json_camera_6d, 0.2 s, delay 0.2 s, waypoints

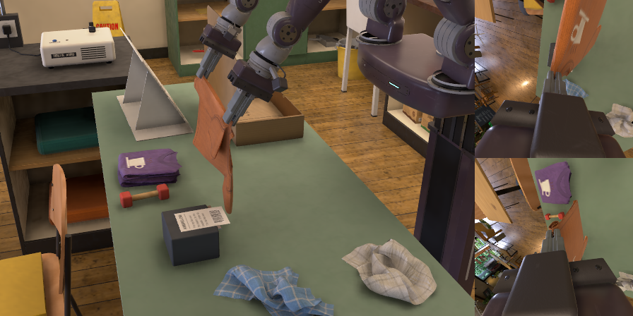R -91 -222 1523, -49 84 23, 83 36 43, 3. L -15 -88 1269, -51 81 30, 82 35 45, 3. Base. Camera 815, -1 -89 -47
{"right": {"position": [-0.091, -0.222, 1.523], "rotation": [-0.278, -0.400, 0.873, 0.829, 0.360, 0.429], "gripper": 0.003}, "left": {"position": [-0.015, -0.088, 1.269], "rotation": [-0.256, -0.472, 0.844, 0.824, 0.350, 0.446], "gripper": 0.003}, "base": [0.000, 0.000, 0.000]}

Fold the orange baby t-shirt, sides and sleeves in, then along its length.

{"right": {"position": [-0.092, -0.223, 1.523], "rotation": [-0.278, -0.400, 0.873, 0.828, 0.361, 0.429], "gripper": 0.002}, "left": {"position": [-0.015, -0.089, 1.269], "rotation": [-0.256, -0.471, 0.844, 0.823, 0.351, 0.446], "gripper": 0.001}, "base": [0.000, 0.000, 0.000]}
